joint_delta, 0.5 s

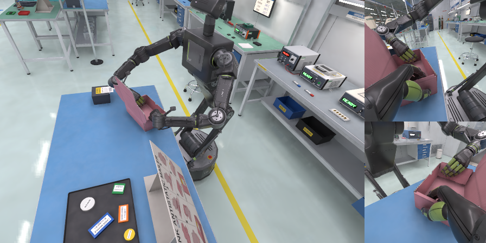R joints 61 27 -78 58 113 -95 -70, 408 -152 34, -51 -14 -85, -29 96 2, 6, tips 14 47 123, 20 69 125, 4 67 124, -12 64 121, -29 66 109. L joints 47 38 -64 82 114 -73 -51, 377 94 46, -48 -22 -85, -10 98 -19, 26, tips 15 -38 125, 21 -79 125, 4 -79 125, -12 -79 122, -27 -78 109. Torso joints 449. Base. Camera 810 883 855, -44 -59 -67, -84 54 8

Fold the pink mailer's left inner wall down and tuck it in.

R492489494468506484499494t502509497i501496499m500500500r500500500l501500500 L500500498500496501504475t504466482i500520496m500512498r500507499l500504500 B500500500
